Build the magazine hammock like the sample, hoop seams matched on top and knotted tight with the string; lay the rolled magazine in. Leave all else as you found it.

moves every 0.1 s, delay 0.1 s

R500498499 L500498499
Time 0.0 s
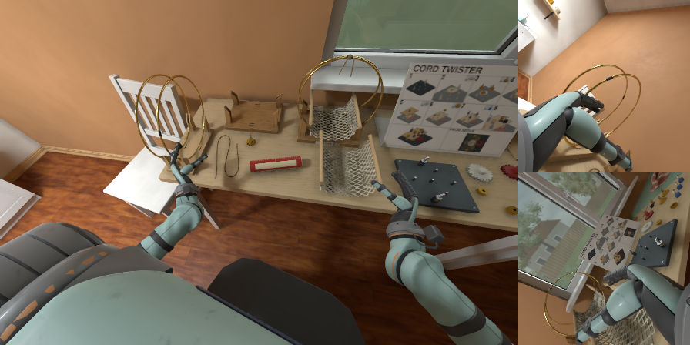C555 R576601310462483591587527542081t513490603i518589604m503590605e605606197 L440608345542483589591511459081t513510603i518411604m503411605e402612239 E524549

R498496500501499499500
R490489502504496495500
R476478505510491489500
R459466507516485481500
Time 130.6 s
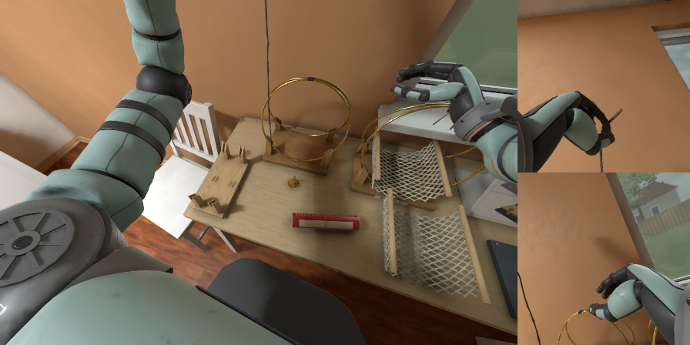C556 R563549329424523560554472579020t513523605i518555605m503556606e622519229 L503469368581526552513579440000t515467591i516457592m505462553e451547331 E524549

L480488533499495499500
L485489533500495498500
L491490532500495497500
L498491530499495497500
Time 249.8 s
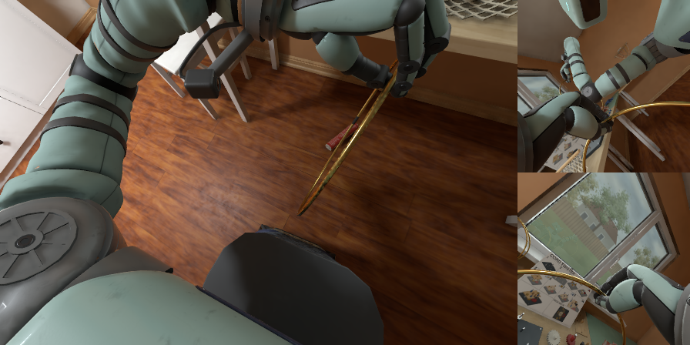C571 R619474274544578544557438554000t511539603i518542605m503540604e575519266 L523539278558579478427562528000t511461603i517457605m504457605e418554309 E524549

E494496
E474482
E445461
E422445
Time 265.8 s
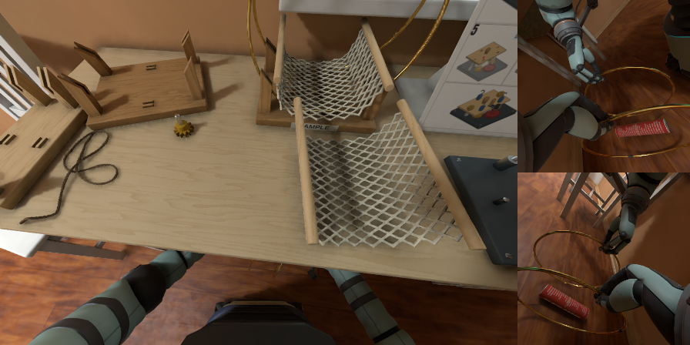C561 R534694277500600500427500569000t511540602i517543605m503541605e575618201 L502694287500600500400500498000t511459602i517457605m503456605e439612242 E500532

R494497503 L505497497
R496498502 L504497498
R499501500m500497499 L502501499500499500500
R500505499 L500504499
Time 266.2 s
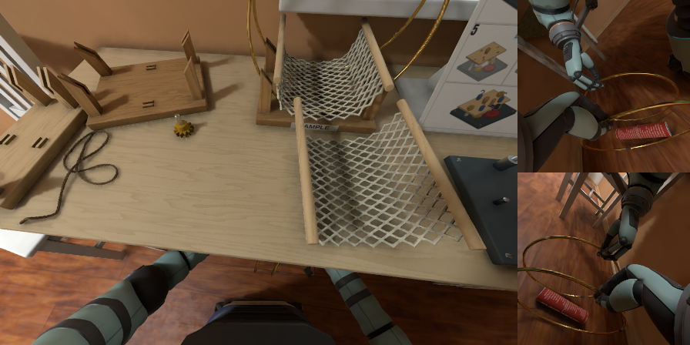C561 R531694278500600500427500568000t511540602i517543605m503541605e573618202 L505693286500600500400500497000t511459602i517457605m503456605e441612242 E500532

R502506499 L497505500
R504504498 L496503501
R507501495m501495497 L493501502
R509499493 L489499503
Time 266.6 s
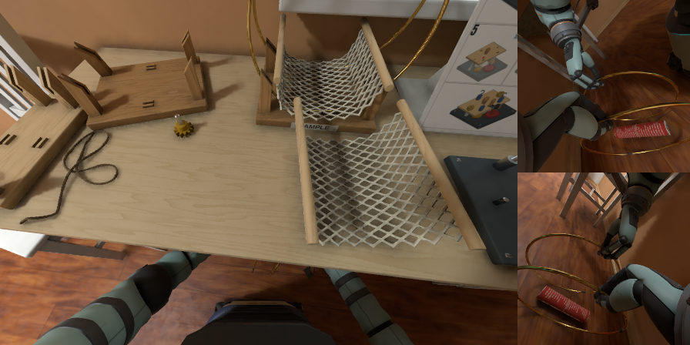C561 R532697278500600500427500569000t511540602i517543605m503541605e574618203 L505696286500600500400500497000t511459602i517457605m503456605e442612242 E500532

R511499493 L487498504
R512499493 L487498504
R511499493 L487499503
R511499493 L487498503
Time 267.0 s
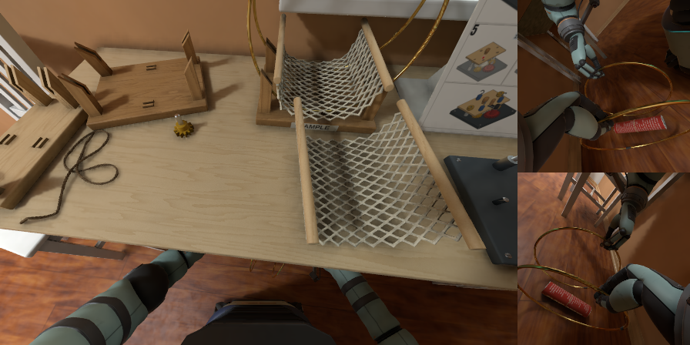C561 R537697275500600500427500569000t511540602i517543605m503540605e577617201 L499697288500600500400500497000t511459602i517457605m503456605e440611243 E500532

R511498493 L487498504
R510498494t503507497i500493497m500497498 L488498504
R506498496t503510496i500491496m501495497 L493498502
R502498498
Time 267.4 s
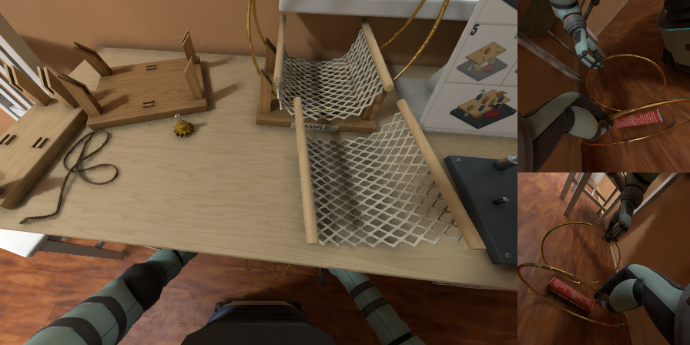C561 R542697272500600500427500569000t511540602i517543605m503540605e581616199 L494697290500600500400500497000t511459602i517457605m503456605e437611243 E500532

hold
Ri498491496
R501499499 L498498499
R508500495499501498500 L491499501501499502500
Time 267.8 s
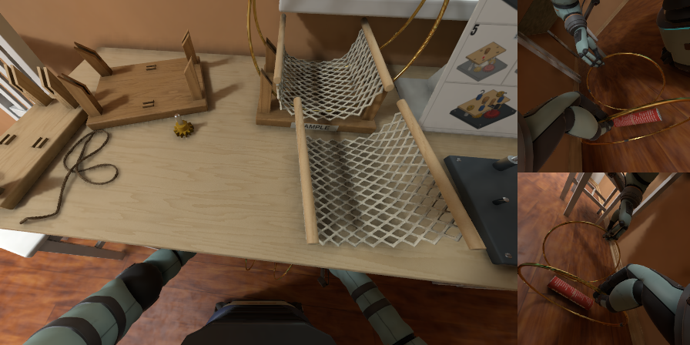C561 R542697272500600500427500569000t512540602i519543605m504540605e582616198 L493697290500600500400500497000t511459602i517457605m503456605e437611243 E500532

R515502491498501497500 L484500502502498504500
R518503489498501496500e503498494 L481501503502497504500
R519504489497501495500e502499494 L481502503502497505500
R518505488497501495500e503498495 L481503503502497506500
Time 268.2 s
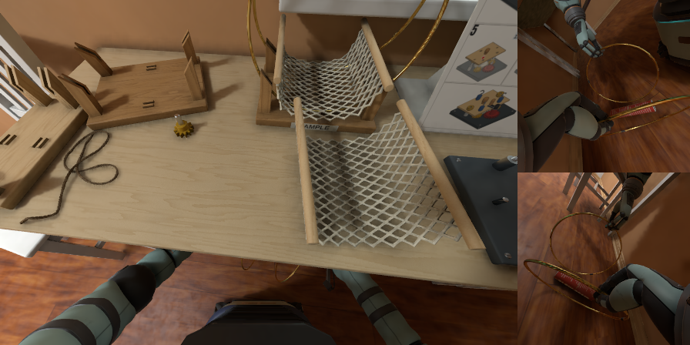C560 R549699268505600497428506570000t512540602i518543605m504540605e583615196 L486698292494600502400495493000t511459602i517457605m503456605e433611242 E500532

R518506488498501496500e504498496 L481503503502497505500
R517507488498501496500 L480504502502497505500
R517508488497500496500 L481505502502497506500t503492497i500507497
R517508488497500496500 L482506501501497506500t503494498i500505498m500503499
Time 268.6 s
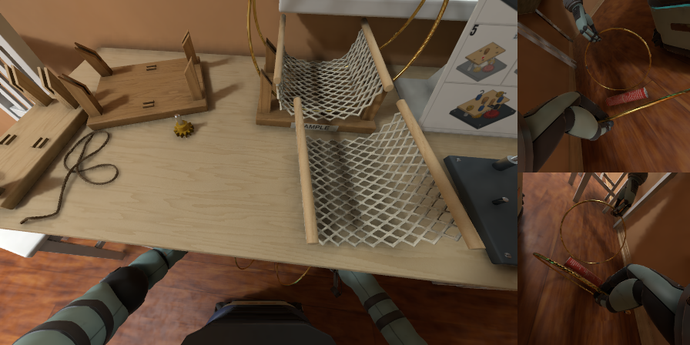C560 R557702263511599493430513570000t512540602i518543605m504540605e585614193 L478701293486599504402487489000t511459602i517457605m503456605e430611241 E500532

R516508488497501495500 L482506501501497506500t503499500i500503499m500502500
R516509488497501495500 L482507500502497505500t503498499m500502499
R516510488498501496500 L482507500502497505500t503496499i499504498
R515511489498501496500 L482508500501497506500t503494497i499506497m501503498
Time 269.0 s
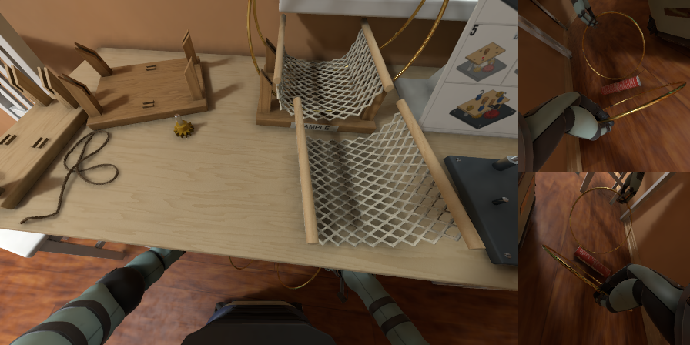C560 R564706258517598489431520570000t512540602i518543605m504540605e586613192 L471704294479598505403480484000t511460603i518457605m503456605e428611241 E500532

R514512489497500495500 L483508499501497506500t503492497i499507497m501503498
R514513489497500495500t502507497i498493497m499496498 L484509498501498506500t503491496i499508497m501504498
R514513489497501496500t501504499i499494498m499497499 L483510498501497506500t503489496i499509496m500505498
R513513490497501496500t502510496i498491496m500495498 L484509498501497506500t503493497i499506497m500504498
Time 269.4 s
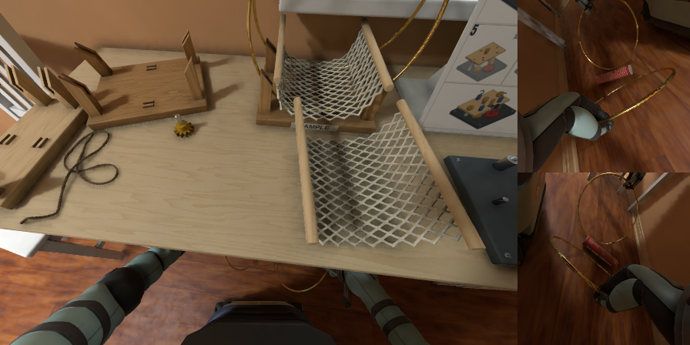C561 R571712253523596485433527569000t512540602i518543605m504540605e587613193 L462708294470595505406471480000t511459602i518457605m504456605e428611241 E500532

R513514490497501496500 L484510498501497506500t503495498m500503498
R512514490498501496500t503511495i499490495m501495497 L484511497501497506500t503497499i499503499m500502499
R511515490498500495500 L485511496501497505500
R511515491497500495500 L487510496501498505500t503498500
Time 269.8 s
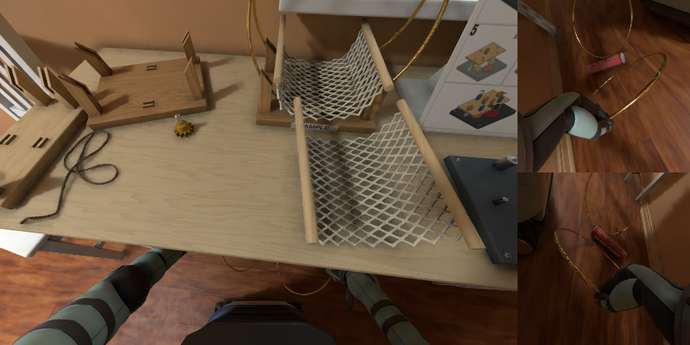C561 R577720248529594480436534569000t512540603i518543605m504540605e586614196 L454715293460592505411463475000t511459602i518457605m503456605e430611242 E500532

R511516491497501496500 L488509497501498505500
R510516491497501496500i498490496 L493505498501498503500i500504498
R508514492498500496500
R504507496499500497500 L500497499t503497499
